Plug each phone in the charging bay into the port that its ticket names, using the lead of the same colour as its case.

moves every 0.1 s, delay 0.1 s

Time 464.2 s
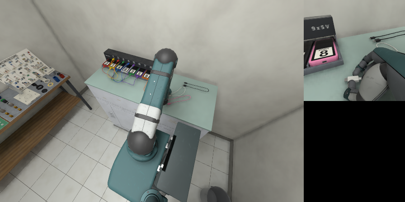C555 R526696415467570564589499546006t518531607i518560608m506544564e515574356 E434555

Rt500501500
hold
Ri499500500
R499503500i499500500
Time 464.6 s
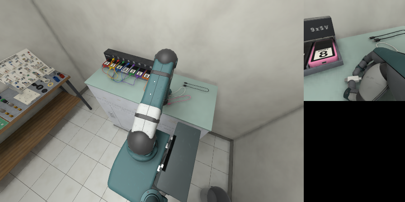C555 R526696415467569564589500546005t518532607i518560608m506544564e515574356 E434555

Rt499506500i500499500m500500510
Rt500504499i501497499
Rt500511494i502490494m500500505
Rt501517489i503483489m500501498
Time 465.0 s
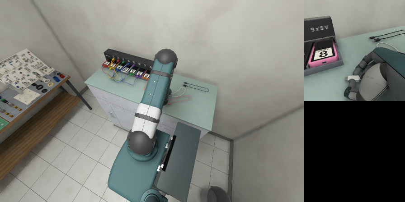C555 R526696415467569564589500546002t519534607i519560608m507543572e515574356 E434555

R499501500t502519488i504480488m500500497
R499495500m500500497
R500488500i503481488m500500497
R500482500t501517489i503483490m500500497
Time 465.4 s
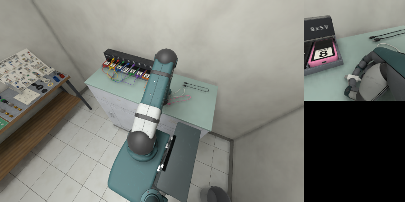C555 R526694414467570564589500546001t519535607i518558608m507543568e515572355 E434555

R500480499t500513492i502487493m500500497
R500480500t499509494i501491495m500500497
R500483501m500500497
Rm500501498
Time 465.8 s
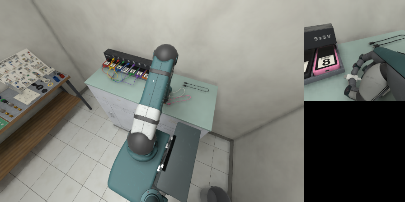C555 R526686415467570564589500546001t518535607i520558608m507543564e513565350 E434555

hold
hold
hold
hold
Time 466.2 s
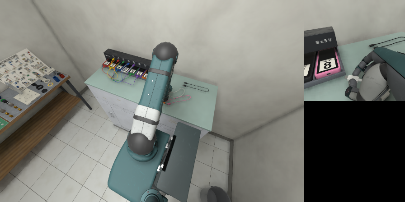C555 R526685415467570564589500546002t517535606i518558608m507544563e513564350 E434555

hold
hold
R506488499505503501500
R513476497510507503500
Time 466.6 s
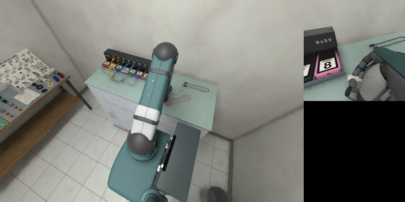C555 R527683414468568566590499544002t517535606i518558608m507544563e514564349 E434555

R519465496515510505500t502509495m500501500
R523458496518511506500t502511494i502489494
R524455497520511506500i502490494
R525454497521510506500t501513493i502489493
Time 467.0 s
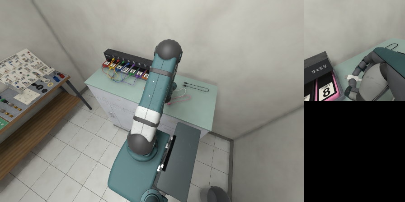C555 R536666414474547585595498530002t518535606i518558608m507545563e516558344 E434555

R526454496521509506500t502515492i503487492
R526454496521508506500t502517490i503485490
R523453497521507506500t502518489i504483489
R520452498521505505500t502520487i504482487
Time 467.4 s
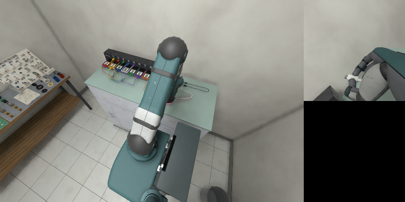C555 R546645413482517597598499518002t519535606i519558608m507545563e518553338 E434555

R515450498520504504500
R511449498520502504500
R509448498519501503500
R508448499519500503500
